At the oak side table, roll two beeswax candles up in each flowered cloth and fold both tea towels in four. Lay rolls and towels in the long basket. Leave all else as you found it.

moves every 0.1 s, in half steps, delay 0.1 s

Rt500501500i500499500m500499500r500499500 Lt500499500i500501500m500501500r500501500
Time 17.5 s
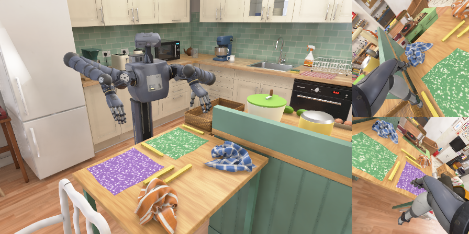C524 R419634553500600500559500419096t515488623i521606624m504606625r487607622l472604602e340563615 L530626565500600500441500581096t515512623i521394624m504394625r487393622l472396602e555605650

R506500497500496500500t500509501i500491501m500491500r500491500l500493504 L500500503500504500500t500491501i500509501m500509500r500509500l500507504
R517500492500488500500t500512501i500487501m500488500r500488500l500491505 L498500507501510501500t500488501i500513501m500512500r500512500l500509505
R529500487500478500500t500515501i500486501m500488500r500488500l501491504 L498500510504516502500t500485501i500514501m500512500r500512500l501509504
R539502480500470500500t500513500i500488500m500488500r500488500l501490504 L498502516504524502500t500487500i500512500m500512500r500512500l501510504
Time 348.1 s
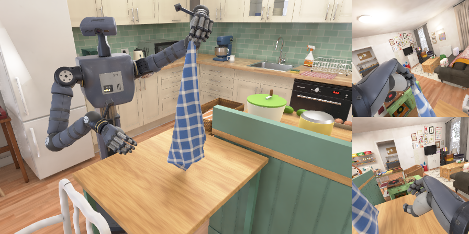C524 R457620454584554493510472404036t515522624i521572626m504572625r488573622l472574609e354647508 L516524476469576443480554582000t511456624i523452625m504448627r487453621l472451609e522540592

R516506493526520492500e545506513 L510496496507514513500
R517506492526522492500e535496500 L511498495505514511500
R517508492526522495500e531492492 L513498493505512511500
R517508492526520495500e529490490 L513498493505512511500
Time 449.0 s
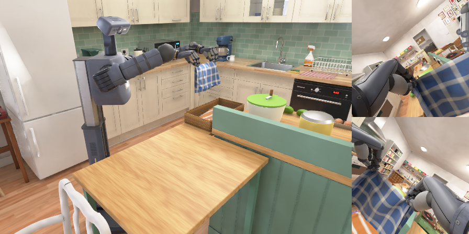C524 R534576629566575488572433480000t513539623i522545624m503548625r487547622l472549609e486548560 L565576661544575450446567552000t517465624i521452625m504457624r487453621l472451610e461584718

hold
hold
hold
hold
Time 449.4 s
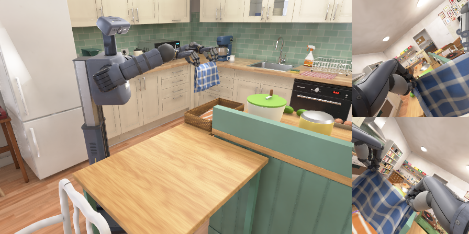C524 R534576629566575488572433480000t513539623i522545624m503548625r487547622l472549609e486548560 L565576661544575450446567552000t517465624i521452625m504457624r487453621l472451610e461584718

hold
hold
hold
hold
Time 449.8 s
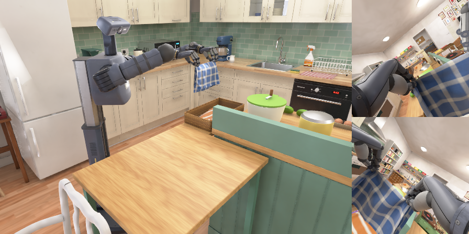C524 R534576629566575488572433480000t513539623i522545624m503548625r487547622l472549609e486548560 L565576661544575450446567552000t517465624i521452625m504457624r487453621l472451610e461584718

hold
hold
hold
hold
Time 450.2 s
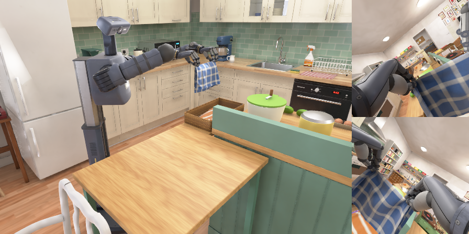C524 R534576629566575488572433480000t513539623i522545624m503548625r487547622l472549609e486548560 L565576661544575450446567552000t517465624i521452625m504457624r487453621l472451610e461584718

hold
hold
hold
hold
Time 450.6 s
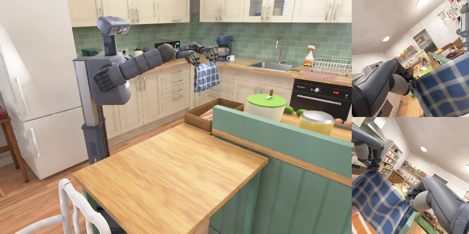C524 R534576629566575488572433480000t513539623i522545624m503548625r487547622l472549609e486548560 L565576661544575450446567552000t517465624i521452625m504457624r487453621l472451610e461584718

hold
hold
hold
hold
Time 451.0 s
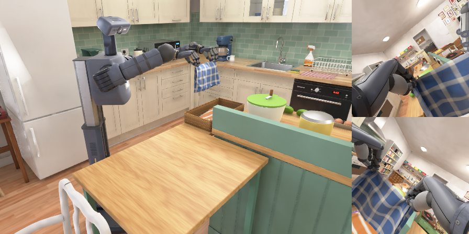C524 R534576629566575488572433480000t513539623i522545624m503548625r487547622l472549609e486548560 L565576661544575450446567552000t517465624i521452625m504457624r487453621l472451610e461584718

hold
R497506503 L494506505500498500500
R494514508501498501500 L488514511501496501500
R490522515500494503500 L484522521501494501500
R485528519500494503500 L479528525501494501500
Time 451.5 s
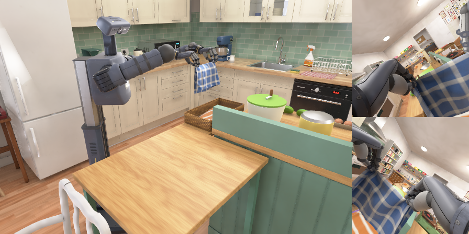C524 R533578630565575488572434480000t513539623i522545624m503548625r487547622l472549609e486549560 L564577663545575451445566551000t517465624i521452625m504457624r487453621l472451610e459585719

R485530519500494503500 L478530526503494503500
R487530518500494503500 L478532526503494503500
R488532517500494503500 L478534523503494503500
R488534517501492504500e510538505 L478532523501492504500
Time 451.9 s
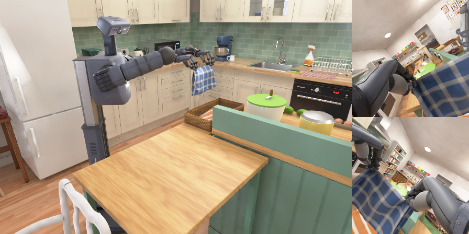C524 R530584635564576491575436484000t513539623i522545624m503548625r487547622l472549609e487552563 L559584669546577455442564550000t517465624i521452625m504457624r487453621l472451610e452586723

R488532517501492504500 L479534525501492504500i498517492
R490532515501492504500 L481534523503494503500
R488534517500492503500e504530507 L480534522503494503500
R488534517500492503500e507544504 L480534522503492503500
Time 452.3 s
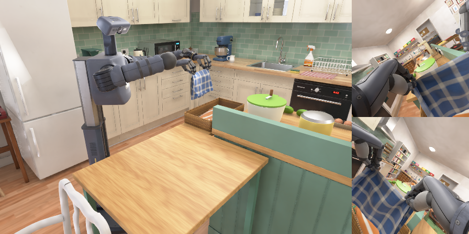C524 R528592639562578495578438488000t513539623i522545624m503548625r487547622l472549609e488559564 L555592674546578458437562547000t517465624i521451625m504457624r487453621l472451610e444587727

R488532517501492504500 L477534522503492503500
R488532514501490504500 L477532522504492504500
R488532514501490504500e504532499 L478532523503492506500
R490534515500490506500e504544499 L480534522501494504500
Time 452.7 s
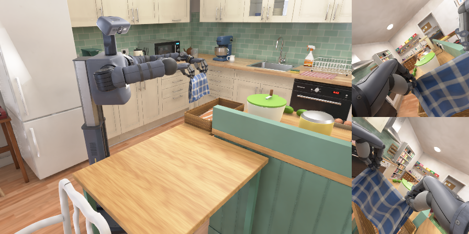C524 R525600643559580500580441494000t513539623i522545624m503548625r487547622l472549609e490569565 L549600680546581464432559544000t517465624i521451625m504457624r487453621l472451610e435586731

R491536514500490506500e503540500 L482538519503494503500
R494534511501492504500e503540497 L487540515503494503500
R496536507501494501500e500548497 L493544510501496504500
R498538504e499554499 L496546504
